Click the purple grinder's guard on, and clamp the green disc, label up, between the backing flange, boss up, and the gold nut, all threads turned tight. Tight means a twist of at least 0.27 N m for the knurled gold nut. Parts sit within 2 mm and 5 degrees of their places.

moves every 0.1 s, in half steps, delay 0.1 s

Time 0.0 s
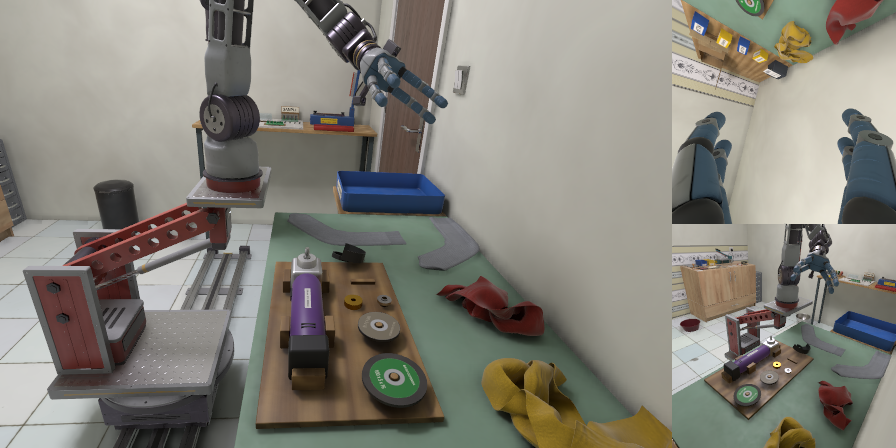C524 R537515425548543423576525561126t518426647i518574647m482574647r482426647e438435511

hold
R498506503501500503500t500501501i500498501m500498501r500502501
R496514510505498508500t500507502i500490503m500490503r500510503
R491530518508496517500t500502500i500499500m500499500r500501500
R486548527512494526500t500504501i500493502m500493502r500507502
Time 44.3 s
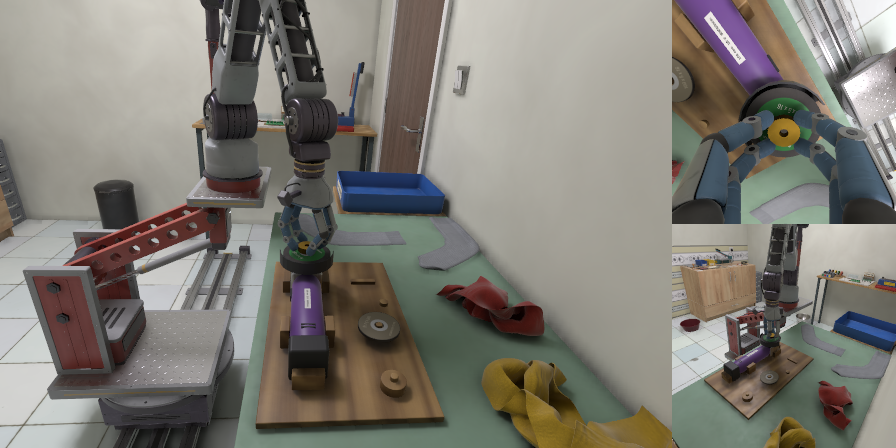C524 R491589419500600500404500527022t519481646i518519646m482520646r482481646e459451468

R498500499499382502500m500501501
R500500500499380502500
R500500500499380502500
R500500500499382502500r500499500
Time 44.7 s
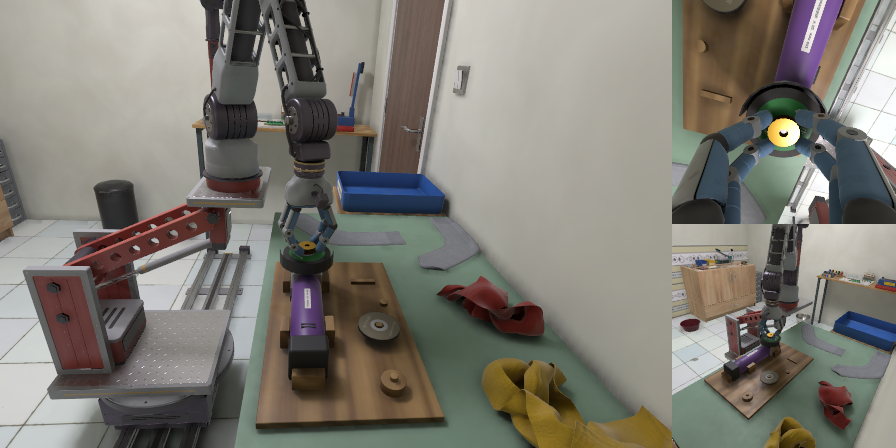C524 R491589419500600500419500441025t519480647i518521646m482521647r482480646e459451468

R500500500499382502500
R500500500499382502500
R500500500501382503500t499499500
R500500500501380503500
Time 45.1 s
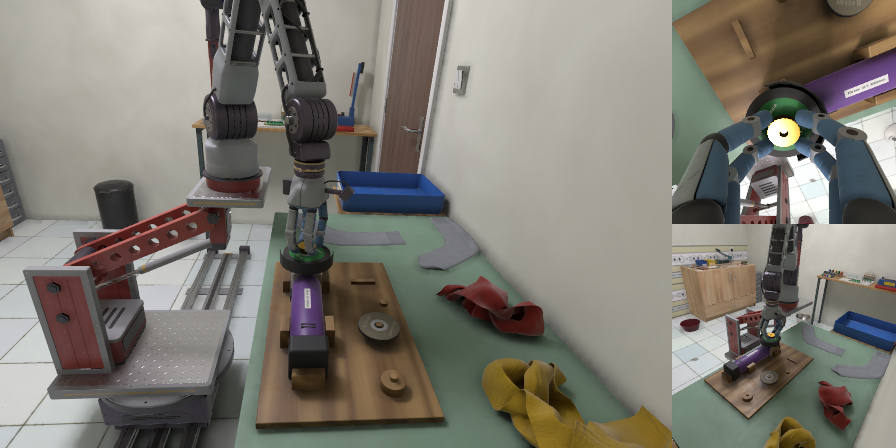C524 R491589419499600500494500400025t519480647i518521646m482521647r482479646e459451468

R500500500500380500500
R500500500500382500500
R500500500499382502500
R500500500499382502500
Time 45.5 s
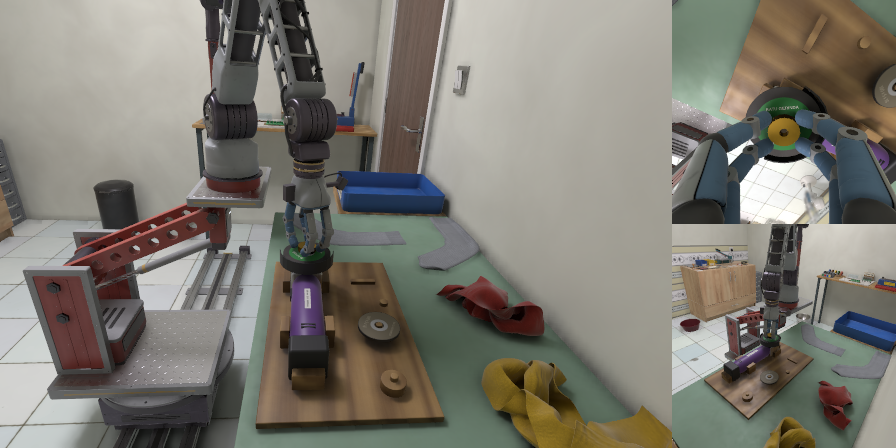C524 R491589419500600500575500433026t518479647i518521646m482521647r482479646e459451468

R500500500499382502500
R500500500499380502500
R500500500499380502500
R500500500499382502500
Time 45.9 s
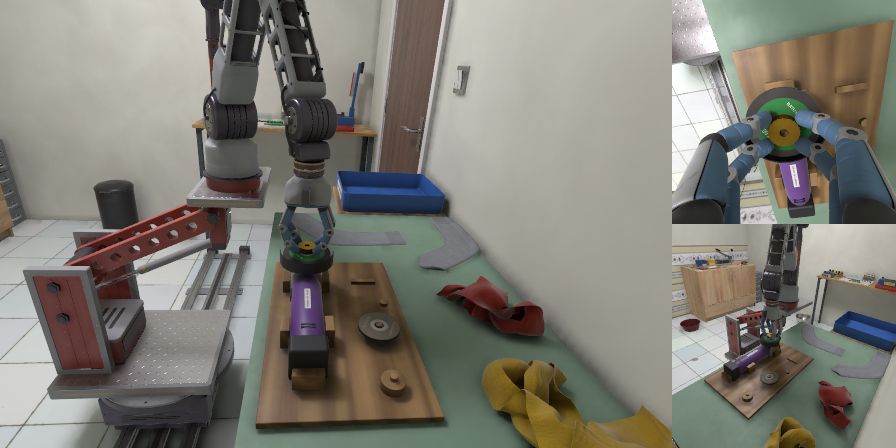C524 R491589419500600500599500517026t518479647i518521646m482521647r482479646e459451468

R500500500499382502500
R500500500499382502500
R500500500499382502500
R500500500499382502500
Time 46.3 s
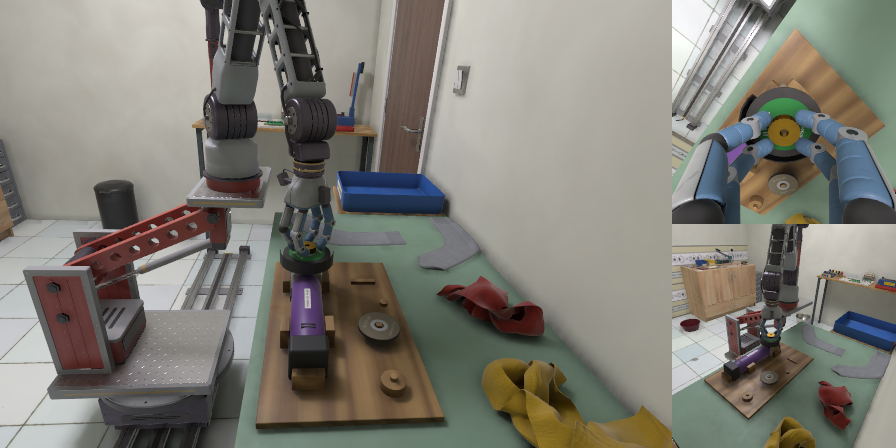C524 R491589419500600500549500587026t518479647i518521646m482521647r482479646e459451468

R500500500499380502500
R500500500499380502500
R500500500499406502500t500504500i500497500m500496500r500503500
R500500500499450502500t500505500i500496500m500495500r500504500
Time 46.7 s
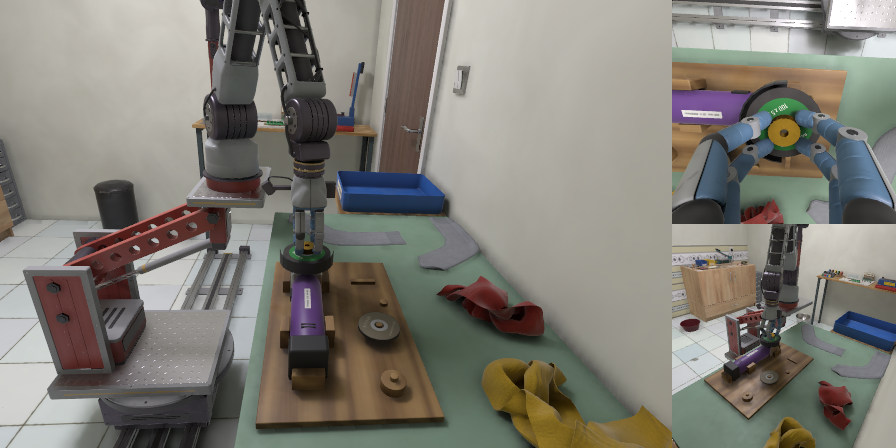C524 R491589419500600500469500595025t518479647i518520646m482520647r482479646e459451468

R500500500500482500500i500496500m500494500
Rt500504500i500496500r500504500
Rt500502499i500498499m500496498r500502499
Rt500505498i500493498m500492497r500507498
Rt500507497i500490496m500489495r500509496
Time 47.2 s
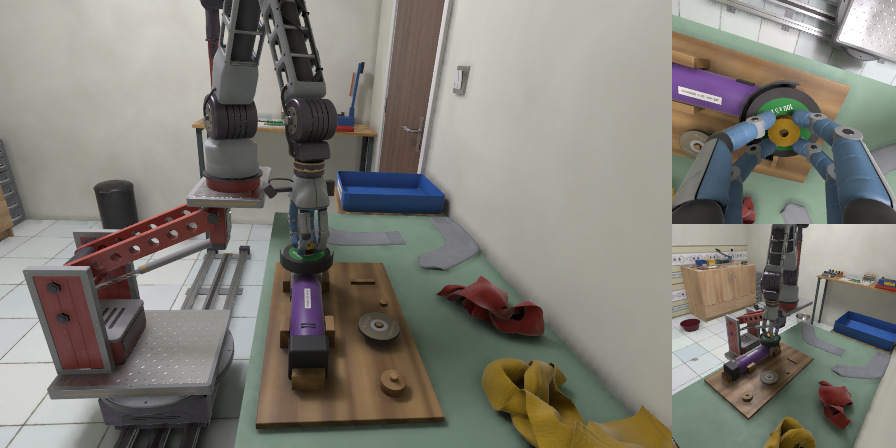C524 R491589419500600500462500592017t518484646i518517646m482516646r482483646e459451468

R500500500500528500500i500491497m500491497r500509497
R500500500500574500500t500505498
R500498500501606498500m500492497
R500498500501618498500
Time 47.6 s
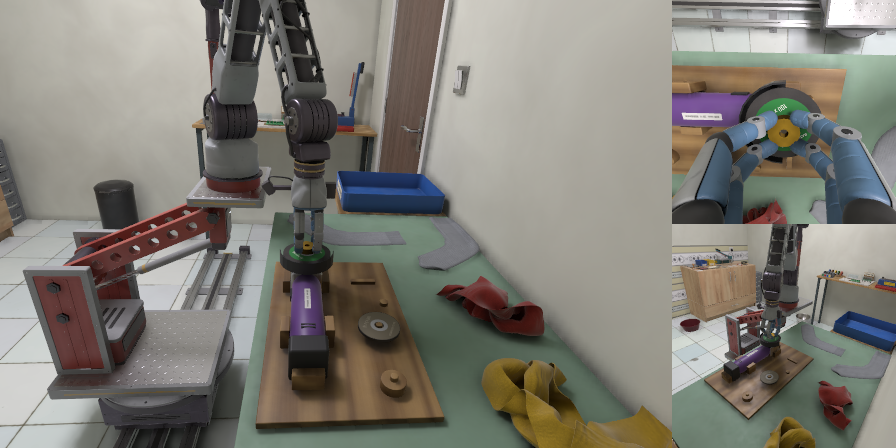C524 R491589419500600500508500600013t518486646i518515646m482514646r482485646e459451468

R500498500501620498500t500506498i500492497m500491497r500509497
R500498500501620498500i500490496m500489495r500510496
R500498500501620498500t500508497i500489495m500488495r500512495
R500498500501620498500t500507497
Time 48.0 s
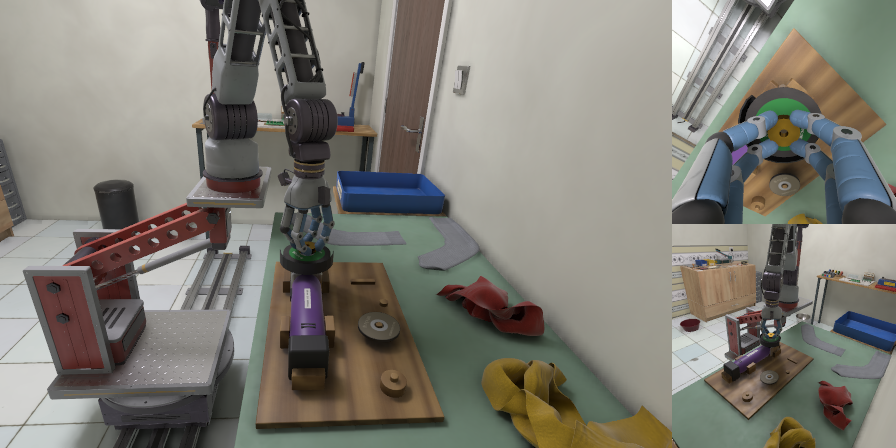C524 R491589419500600500583500555012t519486646i518514645m482514646r482485645e459451468

R500498500501618498500
R500498500501618498500
R500498500501620498500
R500498500501620498500
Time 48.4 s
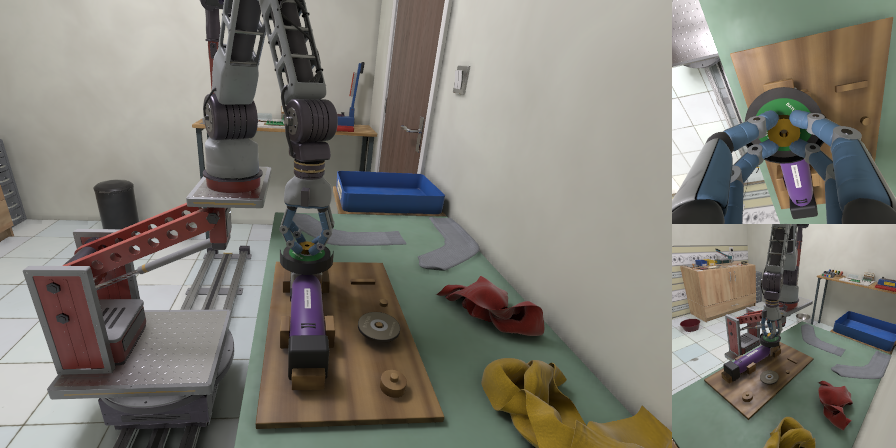C524 R491589419500600500595500470012t519487645i518514645m482514646r482485645e459451468

R500498500501620498500
R500498500501620498500
R500498500501620498500
R500496500501620498500
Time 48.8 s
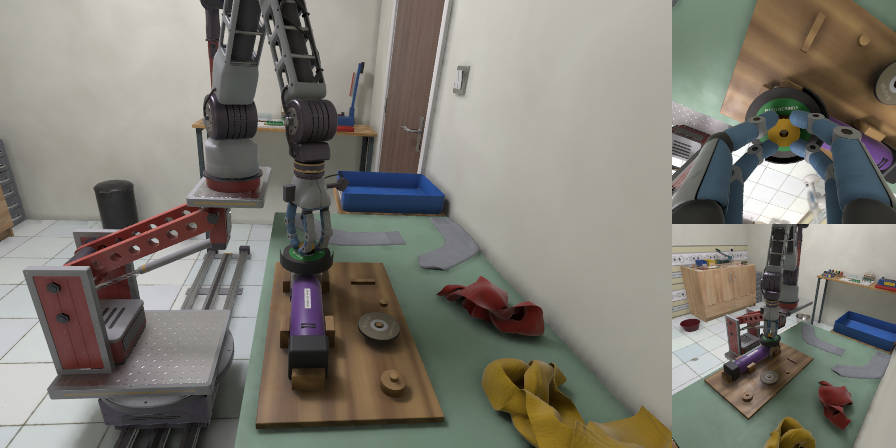C524 R491589419500600501536501407012t519487645i518514645m482514646r482485645e459451468

R500496500501618498500
R500498500499618497500
R500496500499620497500
R500496500501620498500
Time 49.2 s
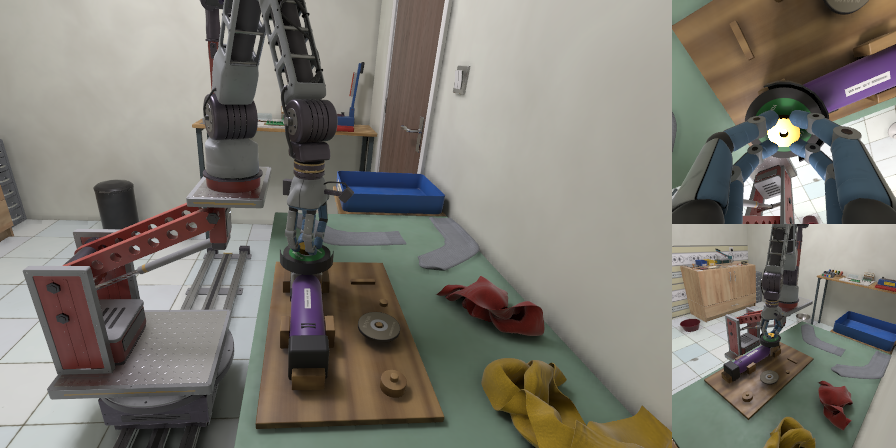C524 R491589419500600500449500414012t519487645i518514645m482514646r482485645e459451468

R500496500501620498500
R500496500501620498500
R500496500501620498500t500503499i500494498m500494498r500506498
R500496500501618498500t499500500i500499500m500499500r500501500
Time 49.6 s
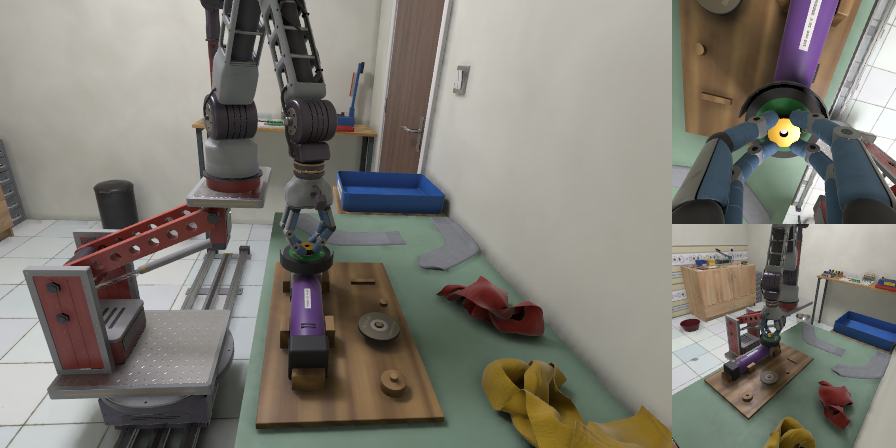C524 R491589419500600501401500486012t519487645i518514645m482514646r482485645e459451468

R500496500500618500500t500499500i500501500m500501500r500499500
R500498500500620500500
R500498500501594498500t500500499i500501499m500500499r500499499
R500500500500546500500t500499500i500502500m500500499
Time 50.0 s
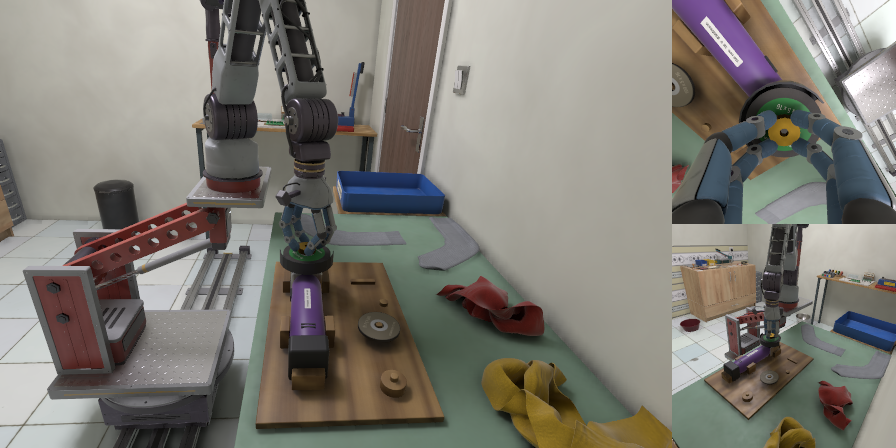C524 R491589419500600500422500563015t519484646i518516645m482517646r482484645e459451468

Rt500498499i500504500m500502499r500497500
R500500500500500500500t500498499i500503500r500496500
Rr500497500
Rt500499500i500499500r500499500
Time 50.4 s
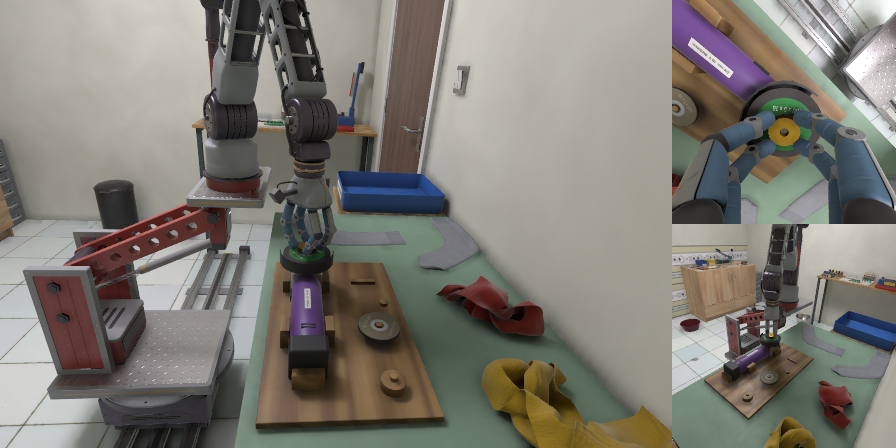C524 R491589419500600500426500567021t519482645i518519645m482518645r482481645e459451468

R500500500500474500500t500499501i500500501m500501501r500500501
R500500500500426500500t500498501i500501501m500502501r500500501
R500502500499392502500t500498501i500502501r500499501
R500502500497382501500t500498501
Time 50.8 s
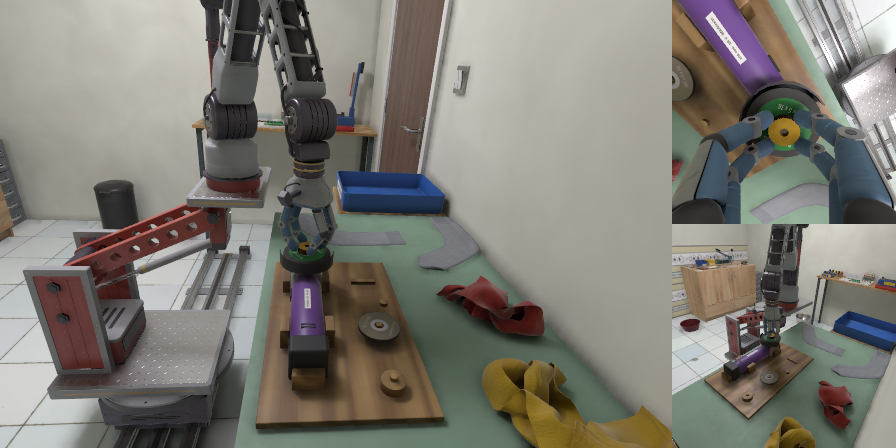C524 R491589419500600500403500526023t519481646i518519646m482520646r482480646e459451468

R499500502499382502500
R499498502499382502500i500501500
R500500500499382502500
R500500500499382502500
